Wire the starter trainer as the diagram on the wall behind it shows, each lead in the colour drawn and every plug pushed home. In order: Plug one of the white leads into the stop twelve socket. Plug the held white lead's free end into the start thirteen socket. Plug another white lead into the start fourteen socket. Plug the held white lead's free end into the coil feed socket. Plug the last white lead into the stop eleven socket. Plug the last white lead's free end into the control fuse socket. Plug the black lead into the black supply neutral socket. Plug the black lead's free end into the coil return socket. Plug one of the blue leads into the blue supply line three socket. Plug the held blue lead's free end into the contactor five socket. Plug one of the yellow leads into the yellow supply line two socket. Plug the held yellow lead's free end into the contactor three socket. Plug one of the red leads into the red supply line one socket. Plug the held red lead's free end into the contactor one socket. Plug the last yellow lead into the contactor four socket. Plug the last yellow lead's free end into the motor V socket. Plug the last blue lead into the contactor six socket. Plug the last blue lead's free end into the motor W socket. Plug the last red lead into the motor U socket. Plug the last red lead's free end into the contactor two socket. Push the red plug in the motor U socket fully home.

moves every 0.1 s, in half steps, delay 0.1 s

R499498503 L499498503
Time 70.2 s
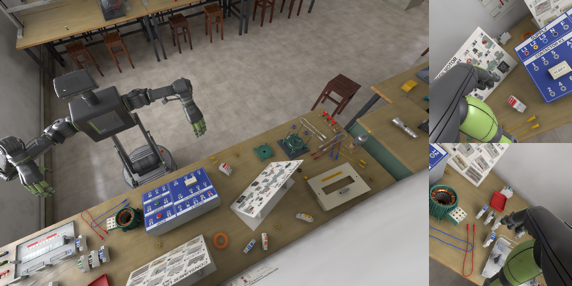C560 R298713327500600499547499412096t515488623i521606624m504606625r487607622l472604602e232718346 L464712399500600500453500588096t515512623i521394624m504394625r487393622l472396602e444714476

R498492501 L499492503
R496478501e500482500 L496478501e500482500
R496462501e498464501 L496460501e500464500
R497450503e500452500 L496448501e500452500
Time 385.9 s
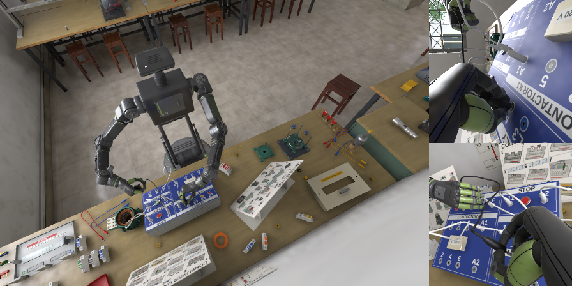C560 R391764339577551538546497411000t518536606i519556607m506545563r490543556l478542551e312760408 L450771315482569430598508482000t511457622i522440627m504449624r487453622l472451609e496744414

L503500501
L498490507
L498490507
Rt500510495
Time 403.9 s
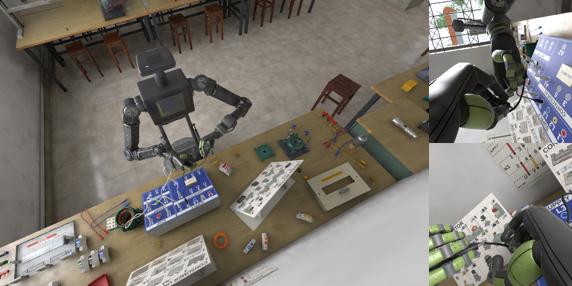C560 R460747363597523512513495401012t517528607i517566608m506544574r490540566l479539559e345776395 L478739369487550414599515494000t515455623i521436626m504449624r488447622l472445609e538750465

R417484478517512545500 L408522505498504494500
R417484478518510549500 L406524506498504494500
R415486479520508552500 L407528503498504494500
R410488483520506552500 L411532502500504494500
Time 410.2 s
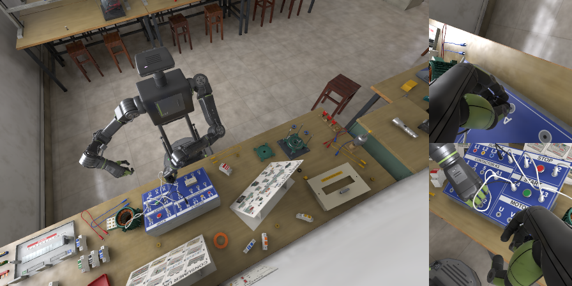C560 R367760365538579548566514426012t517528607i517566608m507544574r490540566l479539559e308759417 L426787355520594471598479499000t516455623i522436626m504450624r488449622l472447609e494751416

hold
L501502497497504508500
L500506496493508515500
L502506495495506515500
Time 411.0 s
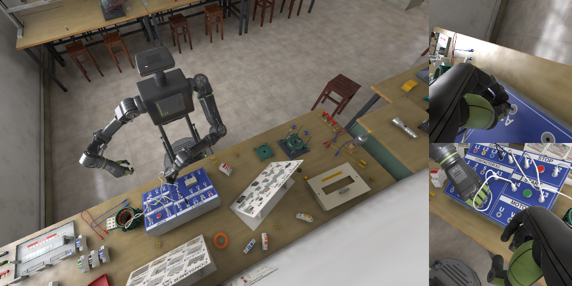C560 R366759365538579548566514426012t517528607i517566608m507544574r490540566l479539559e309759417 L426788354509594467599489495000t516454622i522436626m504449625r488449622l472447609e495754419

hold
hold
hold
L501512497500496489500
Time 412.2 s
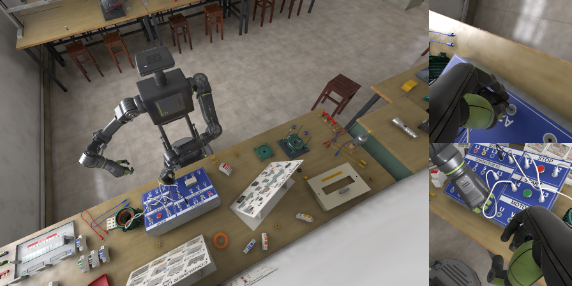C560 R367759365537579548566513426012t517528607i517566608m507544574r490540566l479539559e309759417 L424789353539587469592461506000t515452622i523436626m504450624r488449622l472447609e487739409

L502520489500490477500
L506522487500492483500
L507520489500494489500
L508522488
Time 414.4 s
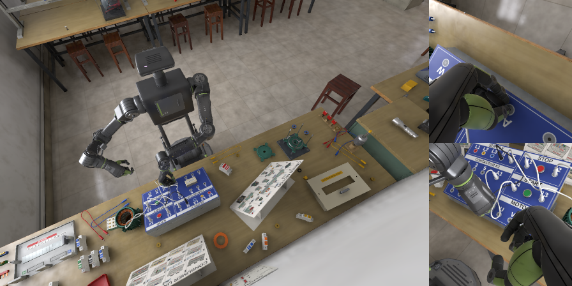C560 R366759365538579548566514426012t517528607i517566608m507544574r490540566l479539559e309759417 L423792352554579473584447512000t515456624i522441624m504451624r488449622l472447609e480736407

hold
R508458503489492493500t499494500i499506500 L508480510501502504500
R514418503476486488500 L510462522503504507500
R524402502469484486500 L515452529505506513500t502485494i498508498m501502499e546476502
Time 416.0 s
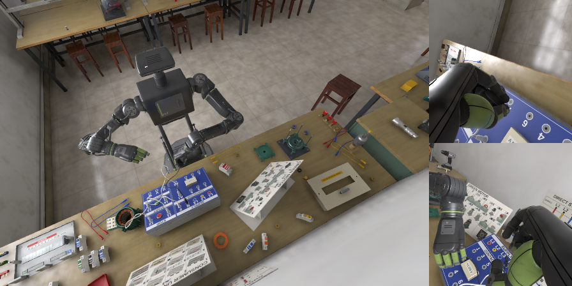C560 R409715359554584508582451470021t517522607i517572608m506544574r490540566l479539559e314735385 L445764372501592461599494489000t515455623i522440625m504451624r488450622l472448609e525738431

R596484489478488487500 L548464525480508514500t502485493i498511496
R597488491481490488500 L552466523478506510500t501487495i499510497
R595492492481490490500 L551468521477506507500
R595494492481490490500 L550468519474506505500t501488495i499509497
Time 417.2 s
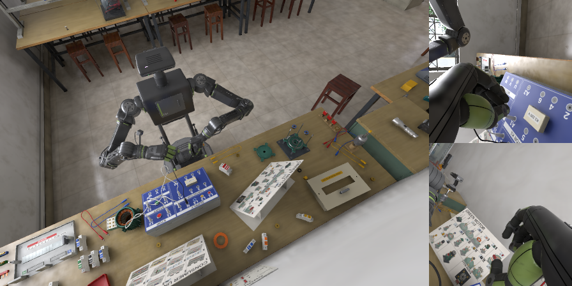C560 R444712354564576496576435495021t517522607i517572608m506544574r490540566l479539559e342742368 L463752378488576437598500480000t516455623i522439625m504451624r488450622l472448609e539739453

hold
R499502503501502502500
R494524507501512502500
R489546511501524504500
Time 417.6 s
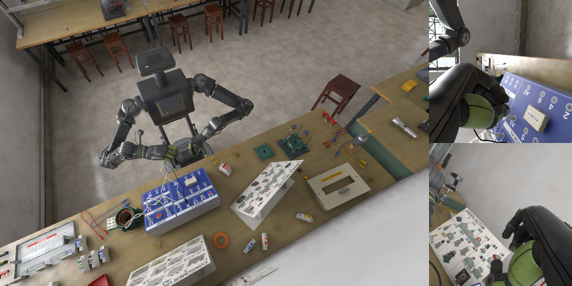C560 R444712354564577495577436494021t517522607i517572608m506544574r490540566l479539559e340742369 L463752378487577437598500480000t516455623i522439625m504451624r488450622l472448609e539739453

R488558513502532506500
R488558513502532506500
R490558512501530504500
R489560511500530504500
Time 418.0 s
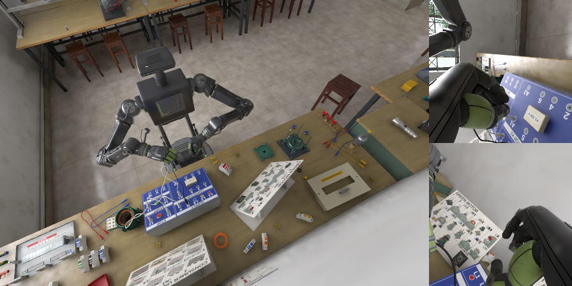C560 R441725356559579483575439476021t517522607i517572608m506544574r490540566l479539559e333747375 L463752378487576437598500480000t516455623i522439625m504451624r488450622l472448609e539739453

R489560511500532506500
R489558511502532506500e511546524
R489558511502532506500
R491554510500530506500
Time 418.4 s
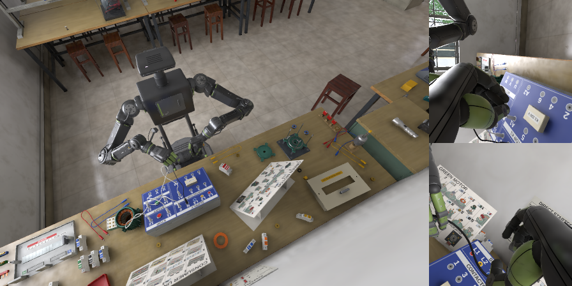C560 R439738357551581471569441458021t517522607i517572608m506544574r490540566l479539559e334756380 L463752378487577437598500480000t516455623i522439625m504451624r488450622l472448609e539739453

R494532507500518504500
hold
R499500503500502500500
hold
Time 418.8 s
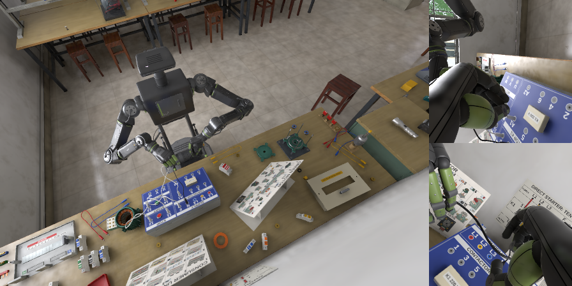C560 R437744358546582465565443450021t517522607i517572608m506544574r490540566l479539559e335760382 L463752378487577437598500480000t516455623i522439625m504451624r488450622l472448609e539739453

hold
R509508495
R517518487
R520522486
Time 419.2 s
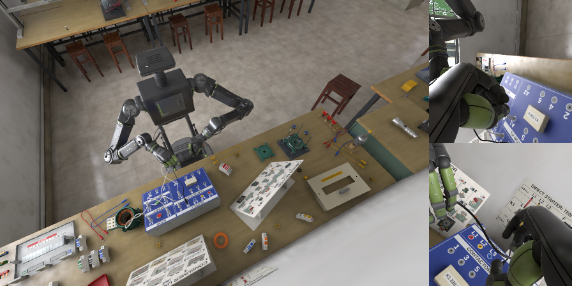C560 R438745357546582465565443450021t517522607i517572608m506544574r490540566l479539559e337761383 L463752378488576437598500480000t516455623i522439625m504451624r488450622l472448609e539739453

R519522488
R518522487
R517520487
R511512494
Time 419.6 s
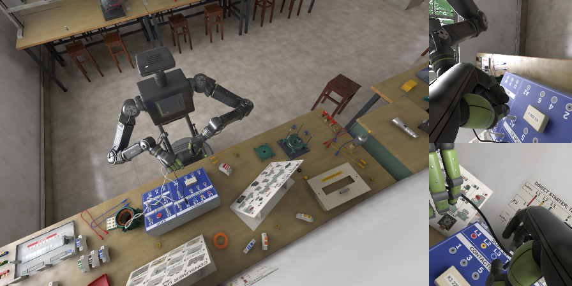C560 R442750354546582465565443450021t517522607i517572608m506544574r490540566l479539559e339764384 L463752378487577437598500480000t516455623i522439625m504451624r488450622l472448609e539739453

hold
hold
Rt501505500i501495500
hold
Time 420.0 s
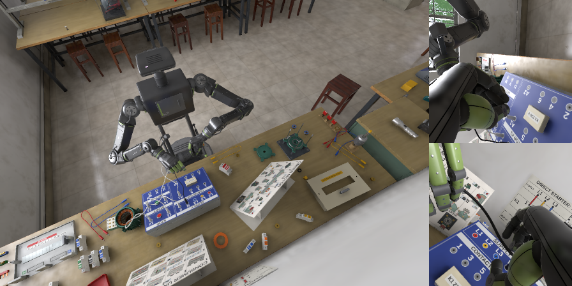C560 R444752353546582465565443450020t517523607i517571608m506544574r490540566l479539559e340765384 L463752378487576437598500480000t516455623i522439625m504451624r488450622l472448609e539739453

Ri501495500
Ri500495500
Rt500501500i500495500
Rt500502500i501495500
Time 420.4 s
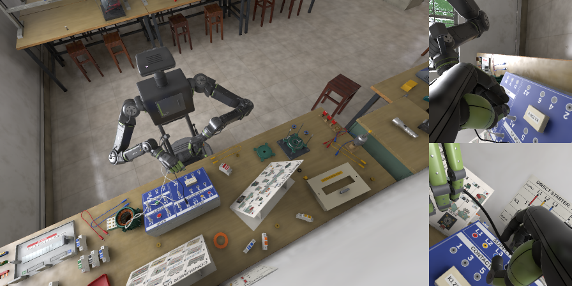C560 R444752353546582465565443450012t518527607i518564608m507544574r490540566l479539559e340765384 L463752378487577437598500480000t516455623i522439625m504451624r488450622l472448609e539739453

Rt500503500i501495500
Rt500504500i501495500
Rt500504500i500495500
Rt500504500i500495500
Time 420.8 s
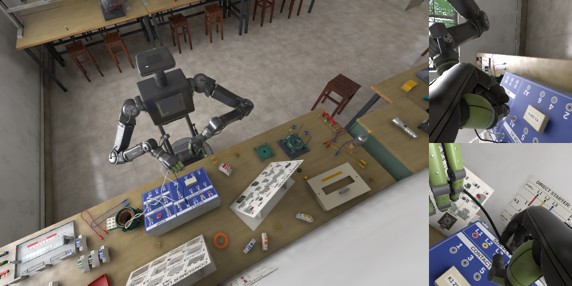C560 R444752353546582465565443450005t518531607i519558608m507544574r490540566l479539559e340765384 L463752378487577437598500480000t516455623i522439625m504451624r488450622l472448609e539739453

Rt500503500i500495500
Rt500503500i501495500
Rt500503499i501495499
Rt500504500i501495499
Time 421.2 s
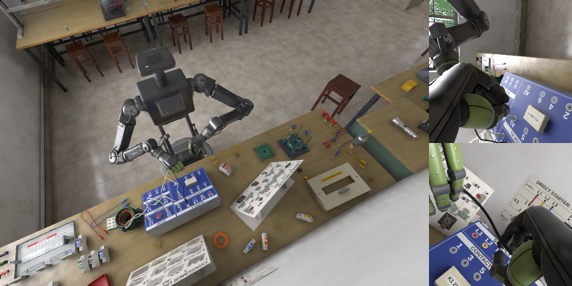C560 R444752353546582465565443450000t517535607i519552608m507544574r490540566l479539559e340765384 L463752378487577437598500480000t516455623i522439625m504451624r488450622l472448609e539739453

Rt500504500i500495499
hold
Rt500505499
Rt500506499
hold
Rt501506499
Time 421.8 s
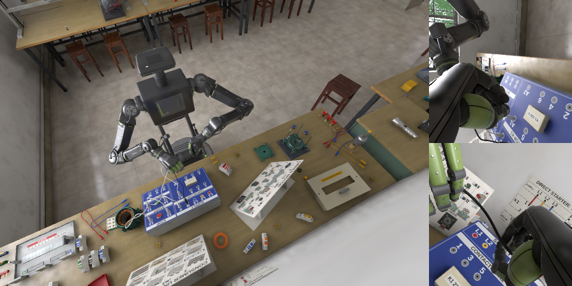C560 R444752353546582465565443450000t517540608i519551609m507544574r490540566l479539559e340765384 L463752378487577437598500480000t516455623i522439625m504451624r488450622l472448609e539739453

Rt501506499i501497498
Rt501507498
R498498501t501503498i501498498
Rt501505496i501495496m500500499r500500499
Rt501507495i501492495m500500497r500500497l500500498
R499498503t501510494i501490494l501500497
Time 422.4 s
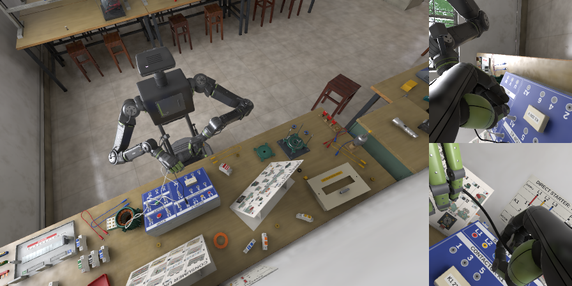C560 R444752353546582465565443450000t517541607i520551608m507544573r490540565l479539559e340765384 L463752378487577437598500480000t516455623i522439625m504451624r488450622l472448609e539739453

Rm500500497r500500497
Rt502510494i501491494m500500497r500500497l501501497
Rm500500497r500500497
Rm500500497r500500497l500500498
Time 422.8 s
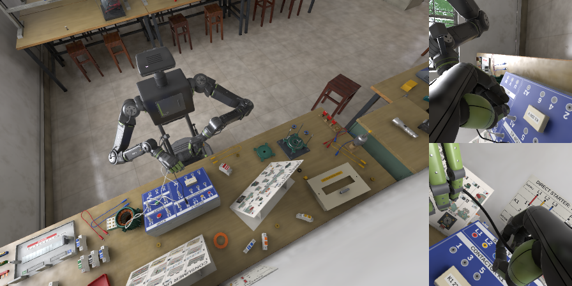C560 R443752353546582465565443450000t516541607i520551608m507544569r490540561l479540555e339765384 L463752378487577437598500480000t516455623i522439625m504451624r488450622l472448609e539739453

Rm500500497r500500497l500500498
R510482498m500500497l500500498 L511484500
R526460495m500500497r500501498l500501498 L526462495
R535448491m500500497l500501498 L537448490
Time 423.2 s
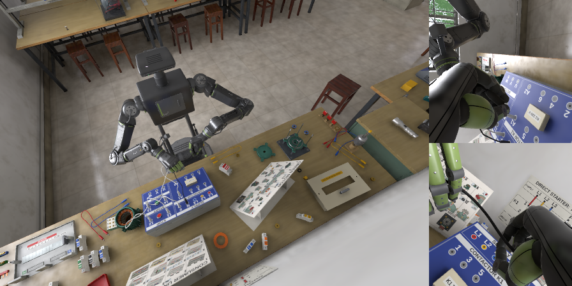C560 R445749353546582465565443450000t516541607i519551608m507544566r490540558l479540553e341764383 L464750378487576437598500480000t516455623i522439625m504451624r488450622l472448609e539739453

R537446490r500501499 L539446490
R538444492m500501498r499501499l500501499 L537446490
R536444493 L534446489
R535444491r499501499 L534446489
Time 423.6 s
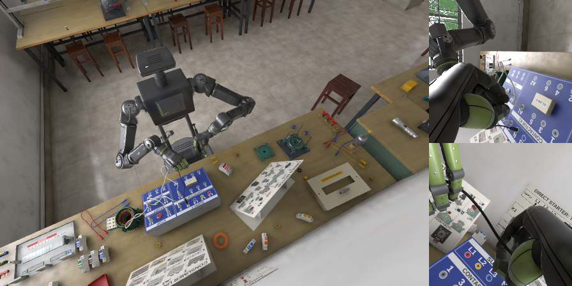C560 R454737350546582465565443450000t516541607i519551608m507545563r490541557l478541551e357759373 L474737375487577437598500480000t516455623i522439625m504451624r488450622l472448609e541732452

R535446491r500501499 L534446489
R524462495r500502499 L525462493t501492497i499507498m500499500r500498500l500498501
R508482499 L510482498t500504500i499501499m500492501r500492500l499493501
Lt499515501i499495500m500485502r500485500l500487500
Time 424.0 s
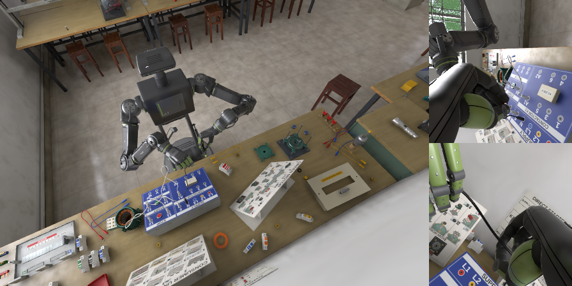C560 R460729348545582466565443450000t516541607i519551608m507545563r490543556l478542551e365754368 L479729374487577437598500480000t516456623i522439626m504450624r488447622l472445610e541729451

Rt501504498i500498498 Lt499518501i499495500m500487501r500488500l500485500
Rt501502499i500500499m500499503r500499503l501499502 Lt499515501i500495500m500486501r500491500l501490499
Rt501505497i501495497m500499504r500498504l501499503 Lt500507500i500498500m500494500r500495500
R501498502t502508495i502491495r500499502l500499502 Lm500497500
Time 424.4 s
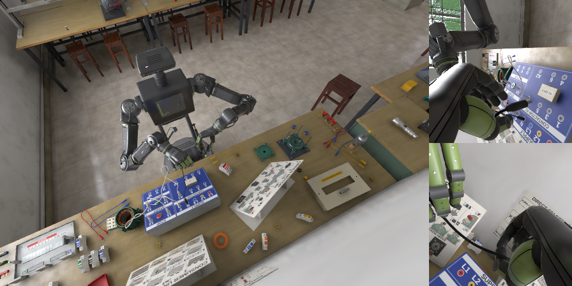C560 R459729348546582465565443450000t517541607i519552608m507544565r490542558l479541553e365754368 L479729374487576437598500480025t515473624i521433625m504433626r488434622l473432609e541729451

Rt502510494i502490494m500501500r500500499l500500499 Ll500499500
R499498503498496501500m500501498r500501498l500501498 L502490516
R499498503497490499500r500501498 L506476538
R499498503499486496500m500500498r500501498l500501499 L508468550e517480534
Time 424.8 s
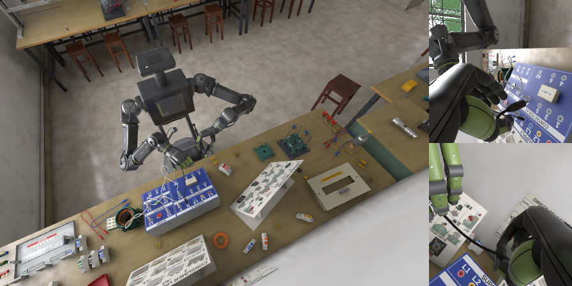C560 R460729348546582466566443452000t516542607i519551608m507545565r490542557l478541552e365754368 L480728376487576437598500480025t515473624i521433625m504433625r488432622l473431609e542728451

R499498503499486496500 L506468551
R499498503499486498500 L504478545
R499498503499486498500 L503490537
R498498501499486496500 L499510526
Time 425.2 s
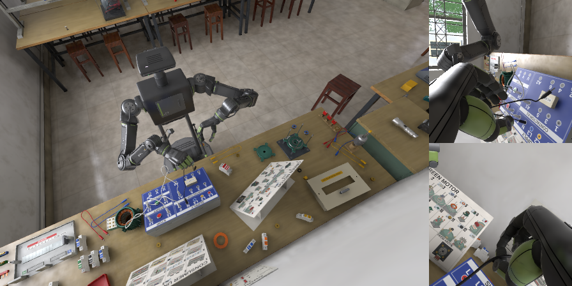C560 R460729349551581471570441460000t516542607i519551608m507545563r490543556l478542551e360754369 L481723387487576437598500480025t515473624i521433625m504433625r488432622l473431609e545725460

R499498503499486496500 L493530515
R499498503499486498500 L488546507498500501500
R501498502499486498500 L484552502
R501498502499486496500 L485556499
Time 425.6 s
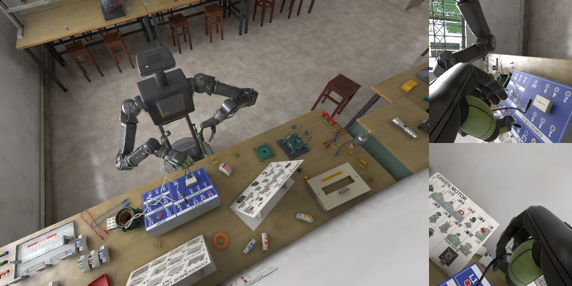C560 R461729349556580476573439468000t516542607i519551608m507545563r490543556l478542551e357754369 L479732388487576436598500480025t515473624i521433625m504433625r488432622l473431609e546729464

R499498503500486496500 L485556499
R499498503500486496500 L483556500498500501500
R499498503499486496500m500501499 L483558500
R499498503499486498500 L485558499498500501500
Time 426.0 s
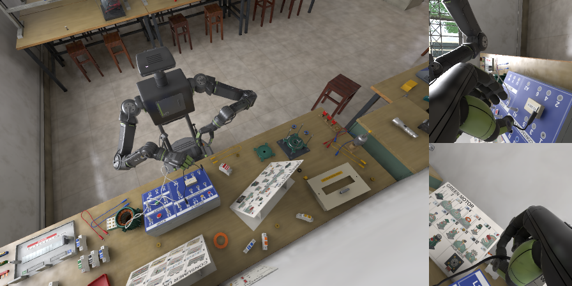C560 R461730350560578482574437477000t516542607i519551608m507545563r490543556l478542551e355753370 L476744388487575436598500481025t515473624i521433625m504433625r488432622l473431609e545735467

R501498502499486498500 L485556499e495522510
R501496502499486496500 L485556499498500501500e496520512
R501498502499488496500 L485556501497500499500
R499498503499492498500 L488538502
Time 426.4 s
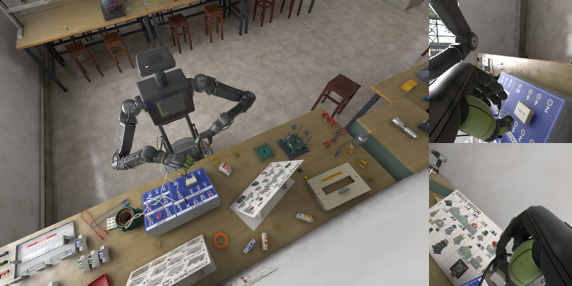C560 R462729350563577487575436485000t516542607i519551608m507546562r490543556l478542551e354752370 L473757387487575435598500480025t515473624i521433625m504433625r488432622l473431609e544740470

R499498503500496500500 L494514502
L498500501
R498498501
hold
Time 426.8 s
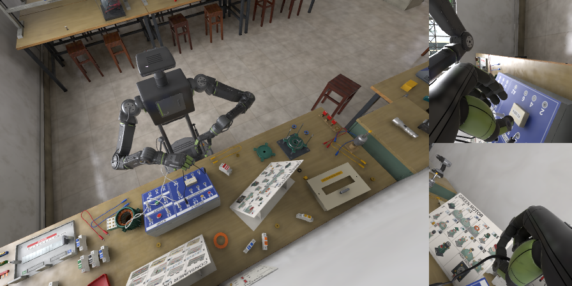C560 R462729350563577489575436486000t516542607i519551608m507546562r490543556l478542551e353752369 L473759387487574434598500480025t515473624i521433625m504433625r488432622l473431609e543741470

hold
hold
hold
L496498501
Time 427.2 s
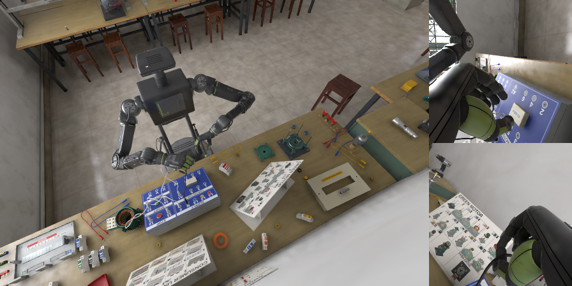C560 R462729350563577489575436486000t516542607i519551608m507546562r490543556l478542551e353752369 L473759387487574435598500480025t515473624i521433625m504433625r488432622l473431609e543741470

R499498503
hold
hold
hold
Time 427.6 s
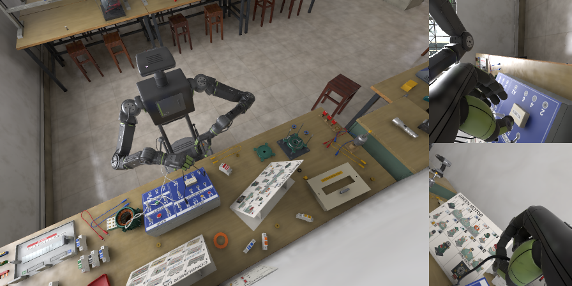C560 R462730350563577488575436486000t516542607i519551608m507546562r490543556l478542551e353752369 L472759387487574435598500480025t515473624i521433625m504433625r488432622l473431609e543741470

hold
hold
hold
hold
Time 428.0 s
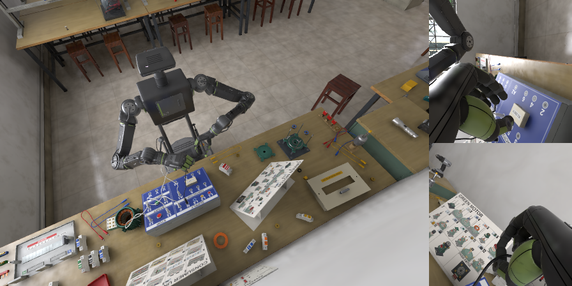C560 R462730350563577489575436486000t516542607i519551608m507546562r490543556l478542551e353752369 L472759387487574435598500480025t515473624i521433625m504433625r488432622l473431609e543741470

hold
hold
hold
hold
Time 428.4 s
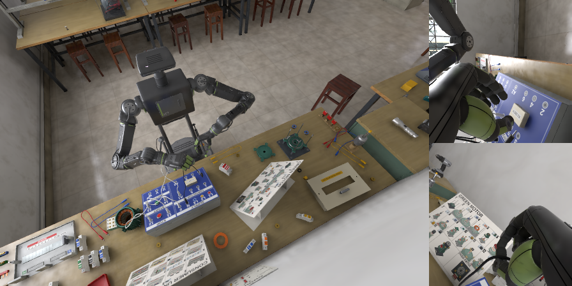C560 R462730350563577489575436486000t516542607i519551608m507546562r490543556l478542551e353752369 L473759387487574435598500480025t515473624i521433625m504433625r488432622l473431609e543741470

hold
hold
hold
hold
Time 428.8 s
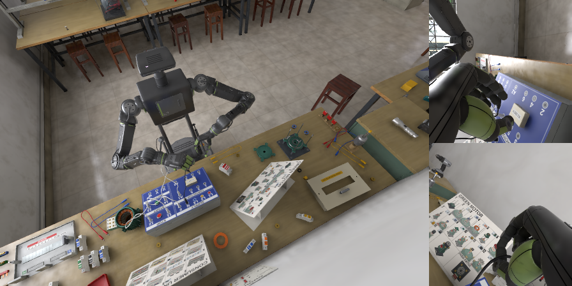C560 R462729350563577489575436486000t516542607i519551608m507546562r490543556l478542551e353752369 L473759387487574435598500480025t515473624i521433625m504433625r488432622l473431609e543741470

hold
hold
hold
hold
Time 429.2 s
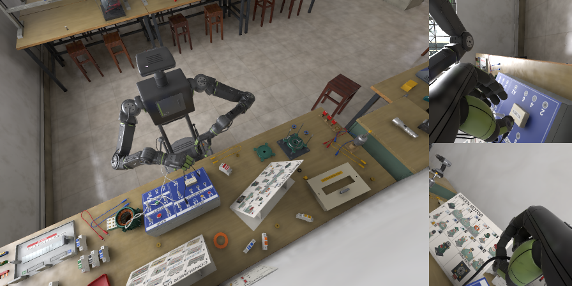C560 R462729350563577489575436486000t516542607i519551608m507546562r490543556l478542551e353752369 L473759387487574435598500480025t515473624i521433625m504433625r488432622l473431609e543741470

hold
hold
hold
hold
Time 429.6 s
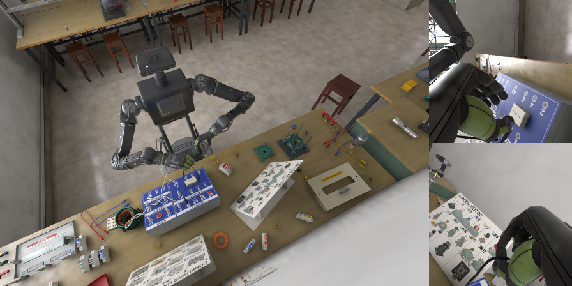C560 R462729350563577489575436486000t516542607i519551608m507546562r490543556l478542551e353752369 L473759387487574435598500480025t515473624i521433625m504433625r488432622l473431609e543741470

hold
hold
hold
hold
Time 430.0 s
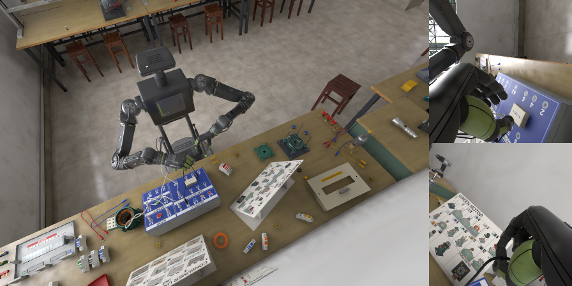C560 R462729350563577489575436486000t516542607i519551608m507546562r490543556l478542551e353752369 L473759387487574435598500480025t515473624i521433625m504433625r488432622l473431609e543741470

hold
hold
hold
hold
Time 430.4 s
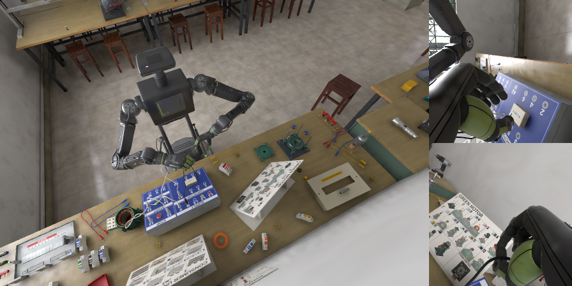C560 R462729350563577489575436486000t516542607i519551608m507546562r490543556l478542551e353752369 L472759387487574435598500480025t515473624i521433625m504433625r488432622l473431609e543741470

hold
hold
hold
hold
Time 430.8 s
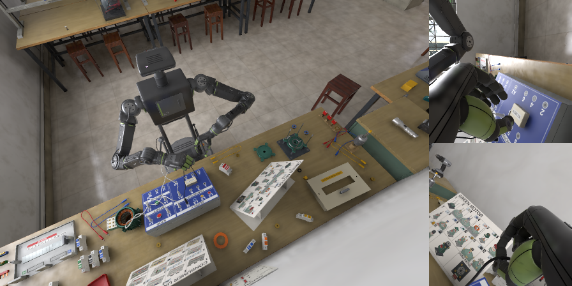C560 R462729350563577489575436486000t516542607i519551608m507546562r490543556l478542551e353752369 L472759387487574435598500480025t515473624i521433625m504433625r488432622l473431609e543741470

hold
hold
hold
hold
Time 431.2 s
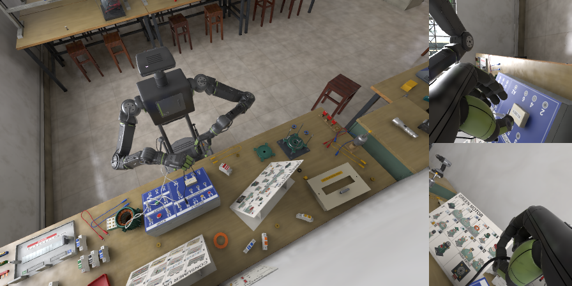C560 R462729350563577489575436486000t516542607i519551608m507546562r490543556l478542551e353752369 L472759387487574435598500480025t515473624i521433625m504433625r488432622l473431609e543741470

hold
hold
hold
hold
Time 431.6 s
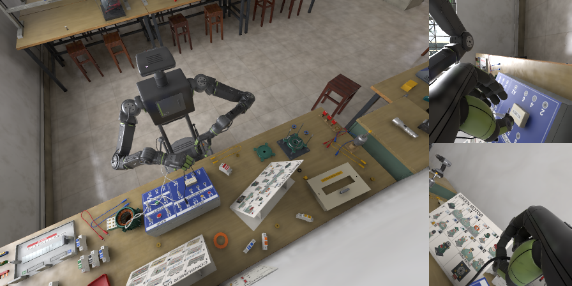C560 R462729350563577489575436486000t516542607i519551608m507546562r490543556l478542551e353752369 L472759387487574435598500480025t515473624i521433625m504433625r488432622l473431609e543741470

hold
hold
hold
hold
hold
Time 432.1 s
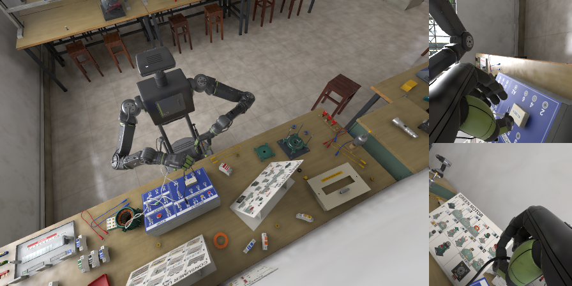C560 R462729350563577489575436486000t516542607i519551608m507546562r490543556l478542551e353752369 L473759387487574435598500480025t515473624i521433625m504433625r488432622l473431609e543741470

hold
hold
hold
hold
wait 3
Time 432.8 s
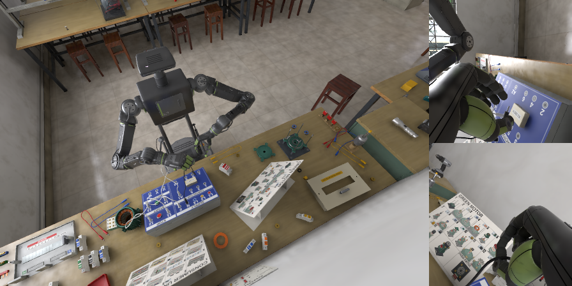C560 R462729350563577489575436486000t516542607i519551608m507546562r490543556l478542551e353752369 L473759387487574435598500480025t515473624i521433625m504433625r488432622l473431609e543741470

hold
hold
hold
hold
